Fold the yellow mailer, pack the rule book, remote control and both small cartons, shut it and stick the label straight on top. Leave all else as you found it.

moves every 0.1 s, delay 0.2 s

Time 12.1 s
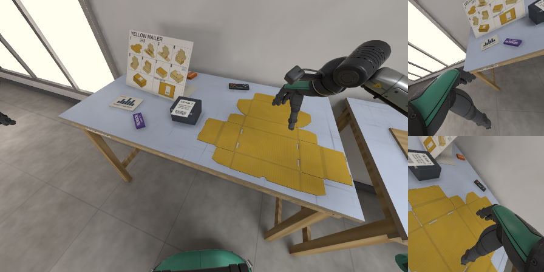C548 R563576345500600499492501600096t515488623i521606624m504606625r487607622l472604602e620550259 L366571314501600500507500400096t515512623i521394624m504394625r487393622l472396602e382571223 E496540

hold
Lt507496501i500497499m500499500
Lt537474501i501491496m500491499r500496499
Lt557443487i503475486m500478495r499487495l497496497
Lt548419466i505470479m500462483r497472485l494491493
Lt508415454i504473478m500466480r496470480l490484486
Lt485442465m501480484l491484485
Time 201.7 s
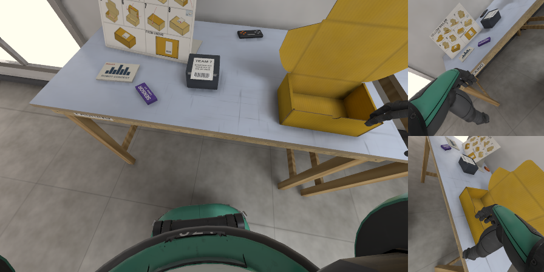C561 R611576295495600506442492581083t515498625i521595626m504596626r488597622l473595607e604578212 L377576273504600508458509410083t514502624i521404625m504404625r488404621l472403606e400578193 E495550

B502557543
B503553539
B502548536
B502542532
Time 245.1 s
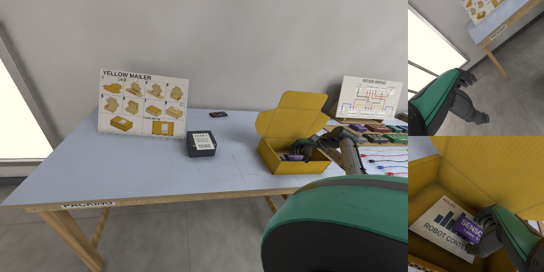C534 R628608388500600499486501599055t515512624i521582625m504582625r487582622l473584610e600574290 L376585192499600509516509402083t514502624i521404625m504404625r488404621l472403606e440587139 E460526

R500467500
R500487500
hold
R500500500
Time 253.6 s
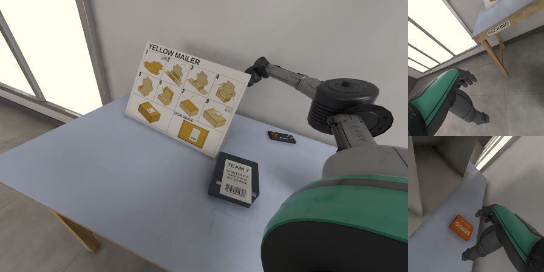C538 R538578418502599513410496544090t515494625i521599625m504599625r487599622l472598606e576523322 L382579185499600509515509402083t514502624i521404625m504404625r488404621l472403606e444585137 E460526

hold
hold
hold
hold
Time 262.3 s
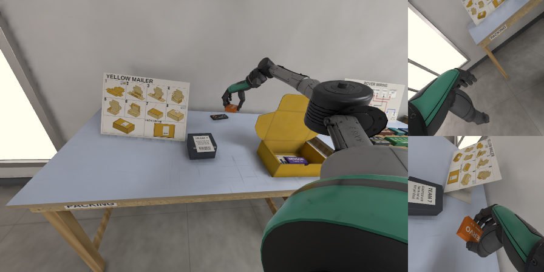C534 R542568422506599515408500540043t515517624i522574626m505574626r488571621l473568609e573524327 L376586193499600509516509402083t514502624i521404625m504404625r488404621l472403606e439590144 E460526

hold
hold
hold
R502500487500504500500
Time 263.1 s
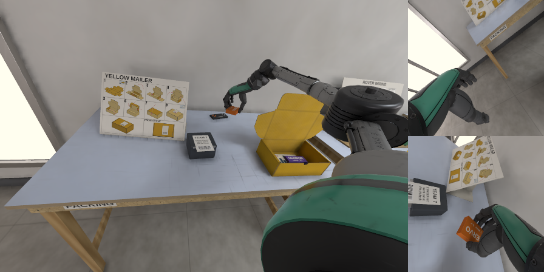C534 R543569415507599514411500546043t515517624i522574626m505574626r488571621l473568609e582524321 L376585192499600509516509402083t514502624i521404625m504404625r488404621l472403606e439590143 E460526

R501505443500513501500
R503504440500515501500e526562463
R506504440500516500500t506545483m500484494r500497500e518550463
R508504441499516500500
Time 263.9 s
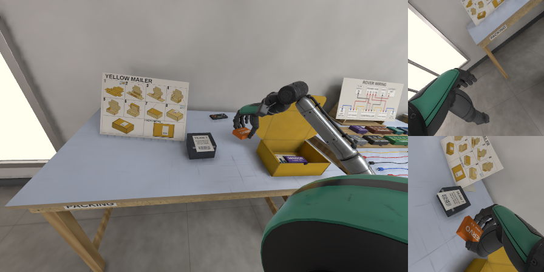C534 R548573372509599513437495578043t517516624i522574626m504574626r488569621l473568609e606563292 L376586192499600509516509402083t514502624i521404625m504404625r488404621l472403606e439590143 E460526

R559512509498518500500e503506482
R559512514498517500500e502504487
R558511514499517500500e501503490
R559512513500517500500e501502492
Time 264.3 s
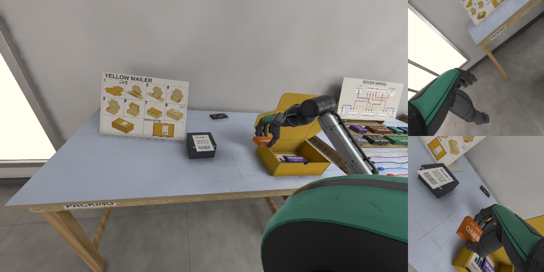C534 R571577370510599510462495592043t517516624i522574626m504574626r488569621l473568609e607572278 L376585192499600509516509402083t514502624i521404625m504404625r488404621l472403606e438590143 E460526

R559511513500518500500t503546483
R559512514500518500500
R549509512500514500500
R527505506500507499500
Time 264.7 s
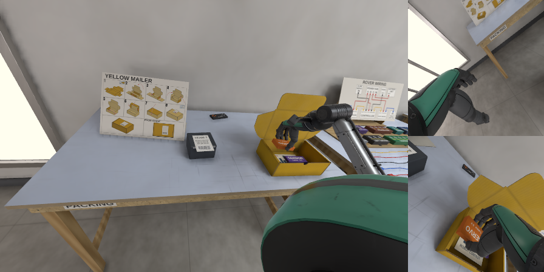C534 R594582376511599507486495599043t517516624i522574626m504574626r488569621l473568609e607573275 L376585192499600509516509402083t514502624i521404625m504404625r488404621l472403606e438590143 E460526

hold
hold
hold
hold
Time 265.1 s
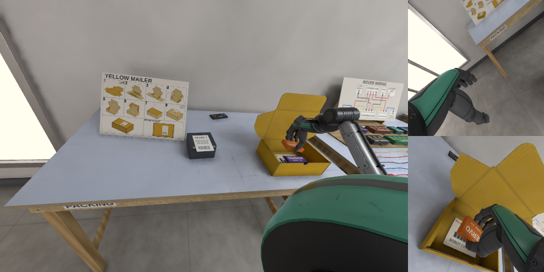C534 R604584378512599506495495600043t517516624i522574626m504574626r488570621l473568609e607573276 L376585192499600509516509402083t514502624i521404625m504404625r488404621l472403606e438590143 E460526

hold
R501500500
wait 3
R499512511t502545483m500484494
R498525522
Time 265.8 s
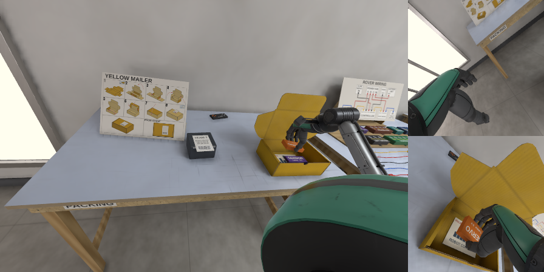C534 R605584378512599506495495600043t517516624i522574626m504574626r488570621l473568609e607573276 L376585192499600509516509402083t514502624i521404625m504404625r488404621l472403606e438590143 E460526

R498535521
R499539513
R499541504e497508493
R500539501e497508492
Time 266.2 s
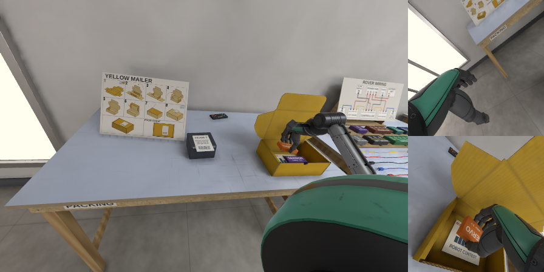C534 R604593384512599505495495600043t516516624i522574626m504574626r488570621l473568609e606573278 L376585192499600509516509402083t514502624i521404625m504404625r488404621l472403606e438590143 E460526

R500530500e497507493
R500521500e498506496
R499511500
hold
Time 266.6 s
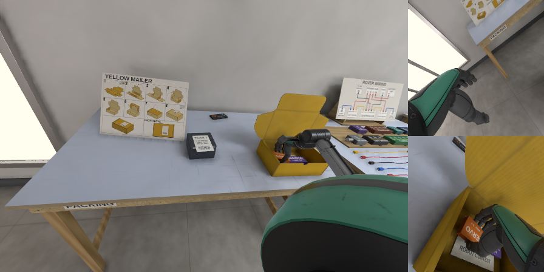C534 R604609386512599505495495600043t516516624i522574626m504574626r488570621l473568609e605576276 L376585192499600509516509402083t514502624i521404625m504404625r488404621l472403606e438590143 E460526

R500502499
hold
Rt502535490i499478494m500487496r501499501
Rt500513498i499492499m500496499r500499500
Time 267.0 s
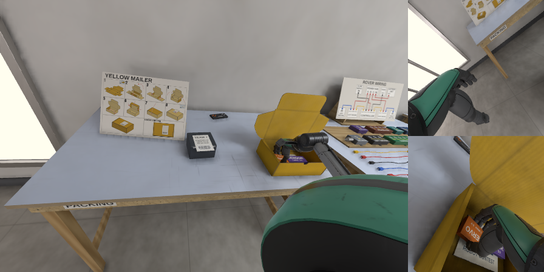C534 R604610386512599506495494600043t516516624i522574626m504574626r487570621l473568609e605577276 L376585192499600509516509402083t514502624i521404625m504404625r488404621l472403606e438590143 E460526

Rt500499500i500501500m500501500r500501500l500501500
Rt500499500i500501500m500501500r500502500l500502500
Rt500499500i500502500m500502500r500503500l500503500
Rt500499500i500502500m500502500r500503500l500503500
Rt500495499i500505499m500505499r500508501l500507500
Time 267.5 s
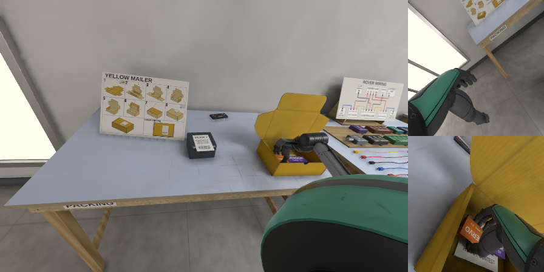C534 R604611386512599506495494600048t515513624i522576626m504576626r488570621l473569609e605577276 L376585192499600509516509402083t514502624i521404625m504404625r488404621l472403606e438590143 E460526

Rt500493499i500510499m500509499r500513501l500515500
Rt500494500i499508500r500514501l500514500
Rt500498500i499504500r500508500
Rl500503500
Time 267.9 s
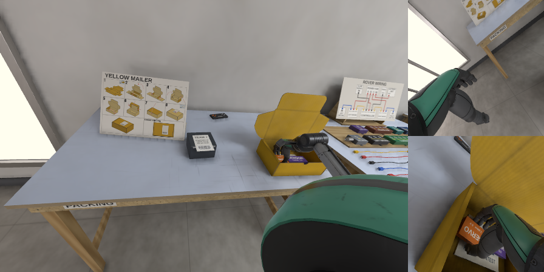C534 R604611385512599506495495600058t515509624i522582625m504582625r488579621l473579609e605577275 L376585192499600509516509402083t514502624i521404625m504404625r488404621l472403606e438590143 E460526

Rt500501500i500499500
Rr500499500
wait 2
R500479500
R500459500
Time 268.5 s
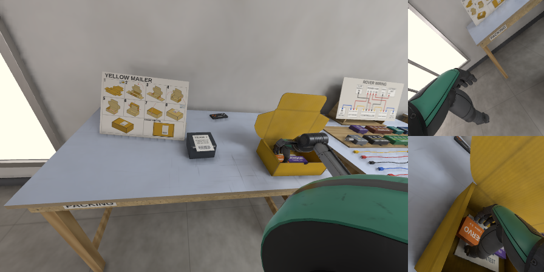C534 R604611385512599506495495600064t515507624i521586625m504586625r487586622l473588609e605577276 L376585192499600509516509402083t514502624i521404625m504404625r488404621l472403606e438590143 E460526

R499448500
R499453500500501500500
R500470501
R500489500
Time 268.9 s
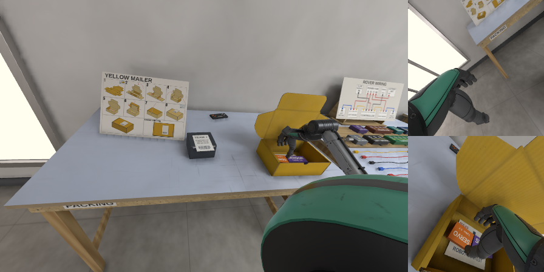C534 R604595385512599506495494600064t515507624i521586625m504586625r487586622l473588609e606574278 L376585192499600509516509402083t514502624i521404625m504404625r488404621l472403606e438590143 E460526

hold
R500500500
R500498497500499500500
R495489478500495501500
R488481459499488502500e502508473
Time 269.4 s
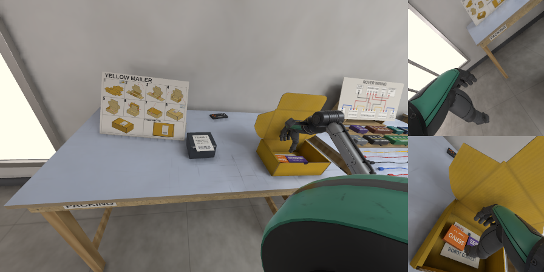C534 R604590385512599506496495600064t515507624i521586625m504586625r487586622l473588609e606572280 L376585192499600509516509402083t514502624i521404625m504404625r488404621l472403606e438590143 E460526

R473485453499478502500e500510472
R458494457498468503500e498510476
R450502461497463504500
R448503463497462505500
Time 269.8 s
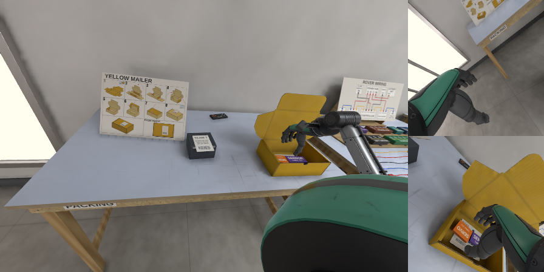C534 R598585373509599508479494598064t515507624i521586625m504586625r487586622l473588609e606575271 L376585192499600509516509402083t514502624i521404625m504404625r488404621l472403606e438590143 E460526

R448503463498462505500
R448503462498461505500
R448503462497461505500
R451502465497464505500
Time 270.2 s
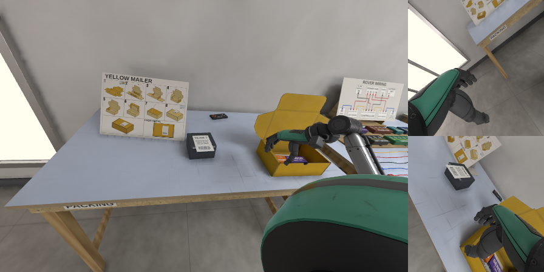C534 R577586357500600508433494574064t515507624i521586625m504586625r487586622l473588609e605579265 L376586192499600509516509402083t514502624i521404625m504404625r488404621l472403606e439590143 E460526

R468501477498477503500
R488501491499491502500
R498500499
hold
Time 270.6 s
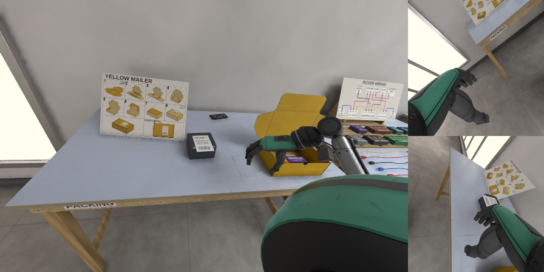C534 R558587343493600504407492536064t515507624i521586625m504586625r487586622l473588609e604581266 L376586192499600509516509402083t514502624i521404625m504404625r488404621l472403606e439590143 E460526

hold
hold
hold
R499500500
hold
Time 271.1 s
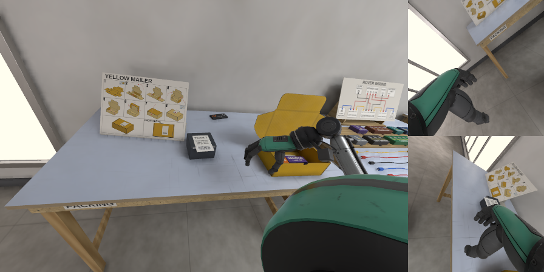C534 R558587343492600503407491535064t515507624i521586625m504586625r487586622l473588609e603581266 L376586192499600509516509402083t514502624i521404625m504404625r488404621l472403606e439590143 E460526

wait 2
B501499497
B503494491
B507487483
R501501502 B511479473
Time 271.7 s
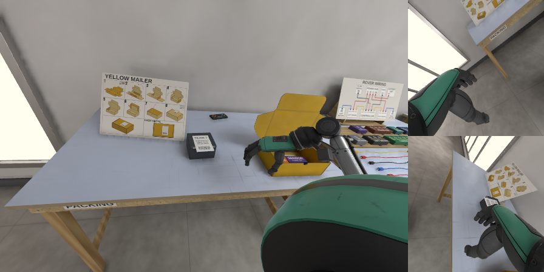C534 R557587343492600503407491535064t515507624i521586625m504586625r487586622l473588609e603581266 L376586193499600509516509402083t514502624i521404625m504404625r488404621l472403606e439590143 E460526

B515472463
B517465454
B520458447
B522453439
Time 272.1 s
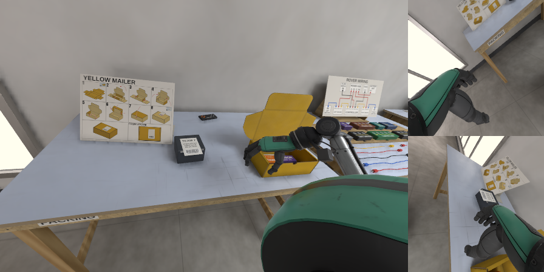C534 R557587343492600503407491535064t515507624i521586625m504586625r487586622l473588609e604581266 L376586193499600509516509402083t514502624i521404625m504404625r488404621l472403606e439590144 E460526

B525448433
B527443427
B528439422
B529437418
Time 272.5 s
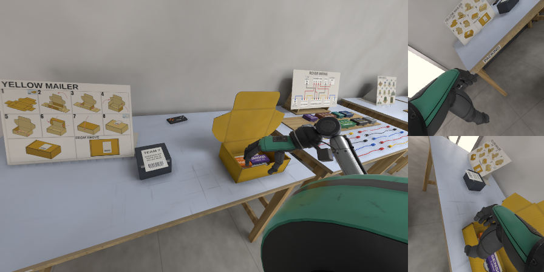C534 R557587343492600503407491535064t515507624i521586625m504586625r487586622l473588609e604581266 L376586193499600509516509402083t514502624i521404625m504404625r488404621l472403606e439590143 E460526

B530435416
B530434415
B530433415
B530434416
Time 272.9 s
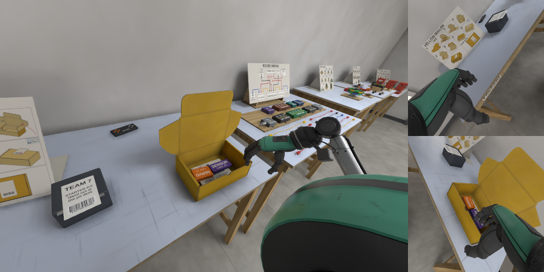C534 R557587343492600503407491535064t515507624i521586625m504586625r487586622l473588609e604581266 L376586192499600509516509402083t514502624i521404625m504404625r488404621l472403606e439590143 E460526

B529436419
B528439422
B526443426
B525447431
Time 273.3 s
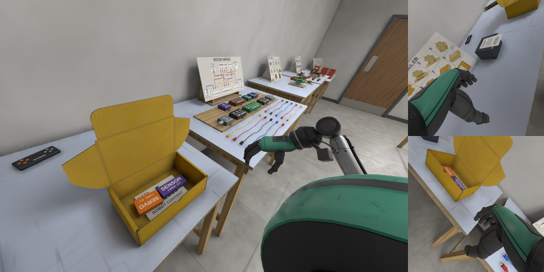C534 R557587343492600503407491535064t515507624i521586625m504586625r487586622l473588609e604581265 L376585192499600508516509402083t514502624i521404625m504404625r488404621l472403606e439590143 E460526

B523452438
B521458445
B517464453
B515471462
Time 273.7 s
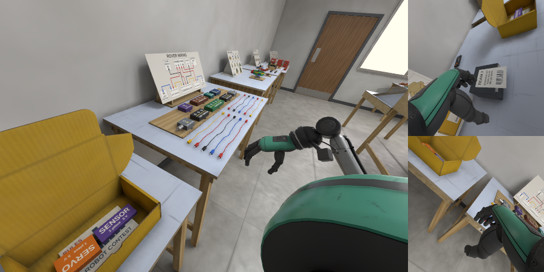C534 R557587343491600503407491535064t515507624i521586625m504586625r487586622l473588609e603581266 L376585192499600508516509402083t514502624i521404625m504404625r488404621l472403606e438590143 E460526

B511478471
B508485481
B504492490
hold
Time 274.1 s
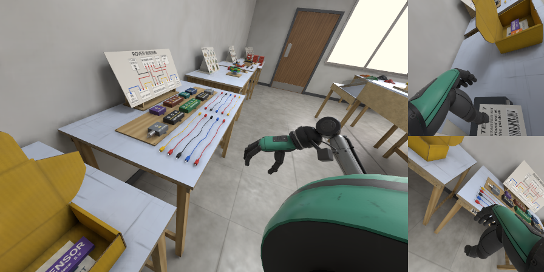C534 R557587343491600503407491535064t515507624i521586625m504586625r487586622l473588609e603581265 L375585192499600508516508402083t514502624i521404625m504404625r488404621l472403606e438590142 E460526

hold
hold
hold
hold
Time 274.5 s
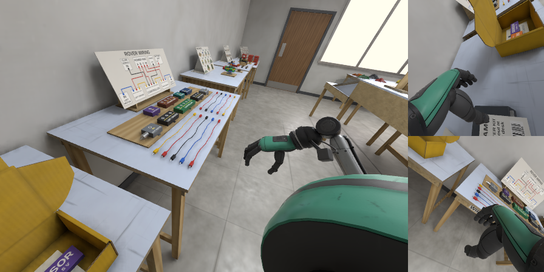C534 R557587343491600503407491535064t515507624i521586625m504586625r487586622l473588609e603581266 L376586192499600509516509402083t514502624i521404625m504404625r488404621l472403606e439590143 E460526

hold
hold
hold
E511502
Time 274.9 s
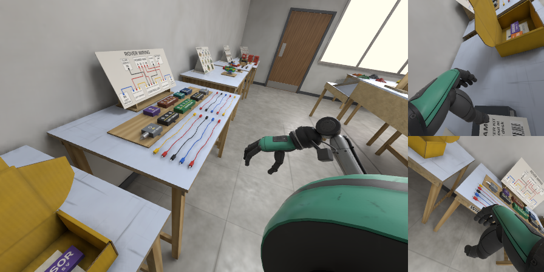C534 R557587343492600503407491535064t515507624i521586625m504586625r487586622l473588609e603581266 L376585192499600509516509402083t514502624i521404625m504404625r488404621l472403606e438590143 E460526

E537507
E571513
E604519
E625523
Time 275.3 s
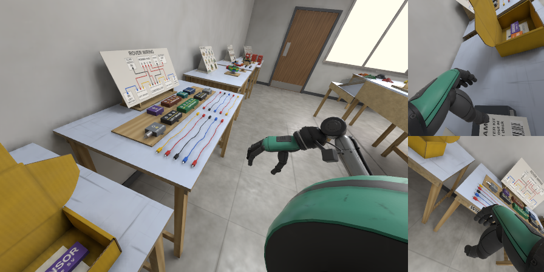C534 R562587340492600503408491539064t515507624i521586625m504586625r487586622l473588609e605581262 L374585198499600509512509401083t514502624i521404625m504404625r488404621l472403606e435590146 E462526

E631525
E620523
E593518
E557511
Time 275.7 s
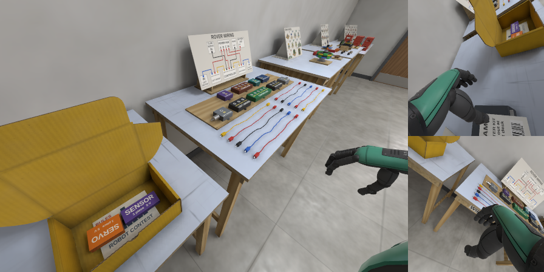C542 R605584302494600507435491576064t515507624i521586625m504586625r487586622l473588609e609578212 L374583257503600508467509406083t514502624i521404625m504404625r488404621l472403606e405587184 E489531

hold
hold
hold
hold
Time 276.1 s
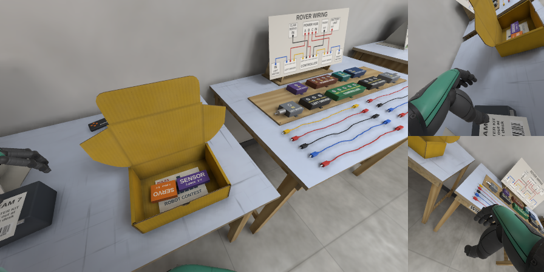C545 R623583266496600508462491592064t515507624i521586625m504586625r487586622l473588609e599577180 L389581295506600507440509421083t514502624i521404625m504404625r488404621l472403606e396586216 E507535

hold
hold
L498503526499489500500t501502500i500498500m500497500r500497500l500498499e488488500
L495507552499479500500e481483509
L494509564499474500500r500498500e481486522
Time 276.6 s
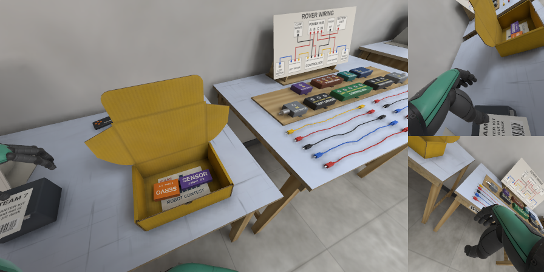C545 R624583265496600508463491592064t515507624i521586625m504586625r487586622l473588609e598577179 L390581297506600507440509421083t515503624i521404625m504404625r488404621l472403606e396586217 E508535

L493509564499473500500e488494533
L494508564499473501500e489492537
L494507565500473501500
L494508565500473501500
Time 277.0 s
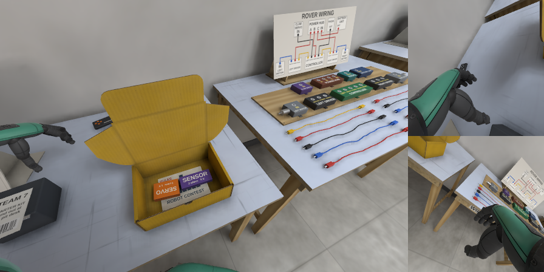C545 R624583265496600508463491592064t515507624i521586625m504586625r487586622l473588609e598577179 L387585323504600504473505404088t515504624i521402625m504401625r488401621l473402606e389580225 E508535

L494508565500473501500
L494508562500474501500
L493508560501474501500e505486550
L493508558501475500500e518495555
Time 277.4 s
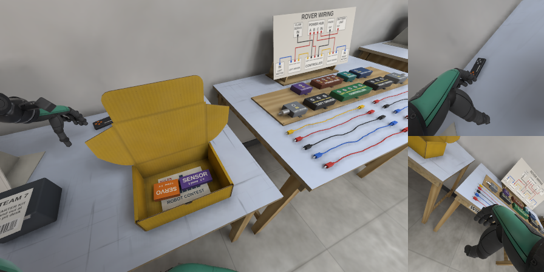C545 R624583265497600508463491592064t515507624i521586625m504586625r487586622l473588609e598577179 L385589350502600502510502401088t515504624i521402625m504401625r488401621l473402606e383572243 E508535

L494508558500475500500e529499560
L494508557500476501500
L495509556500476501500
L497506548500480501500
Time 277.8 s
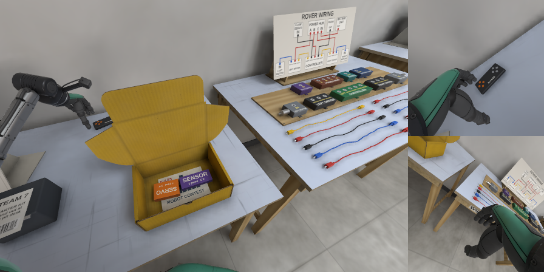C545 R624583265497600508463491592064t515507624i521586625m504586625r487586622l473588609e598577179 L382593374502600500544500410088t515504624i521402625m504401625r488401621l473402606e389568266 E508535

L500502528500489501500
L500499510501496502500
hold
hold
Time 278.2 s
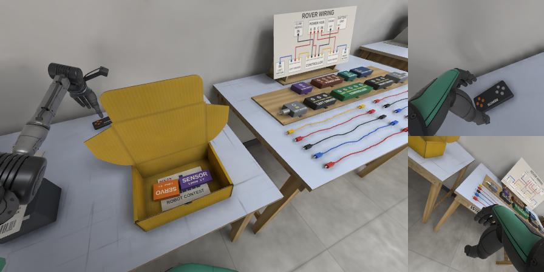C545 R623583265496600508463491592064t515507624i521586625m504586625r487586622l473588609e598577179 L381594389501600499563499422088t515504624i521402625m504401625r488401621l473402606e404562286 E508535

L505520502
L508539503
L507543502
L501531501
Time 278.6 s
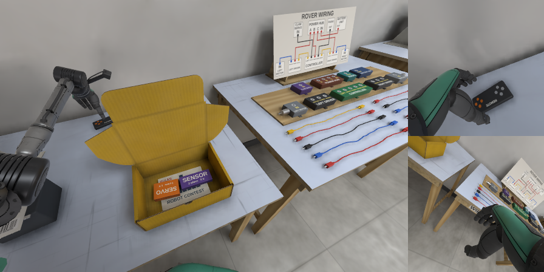C545 R624583265496600508463491592064t515507624i521586625m504586625r487586622l473588609e598577179 L382600390500600500563500422088t515504624i521402625m504401625r488401621l473402606e405563286 E508535

L500517500
hold
hold
L500501500
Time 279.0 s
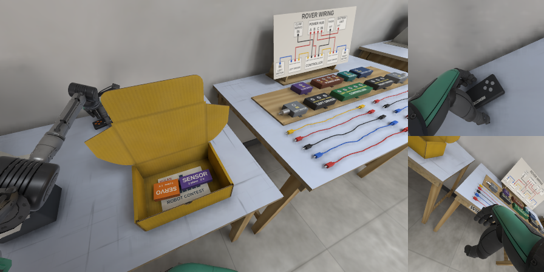C545 R624583265496600508463491592064t515507624i521586625m504586625r487586622l473588609e598577179 L383610391500600500563500422088t515504624i521402625m504401625r488401621l473402606e407566286 E508535

Lt500497500i500502500m500503500r500503500l500503501
Lt500492500i500508500m500508500r500509500l500508503
Lt500488500i500512500m500512500r500512500l500512503
Lt500489500i500511500m500512500r500512500l499512501
Lt500489500i500511500m500512500r500512500l499507499
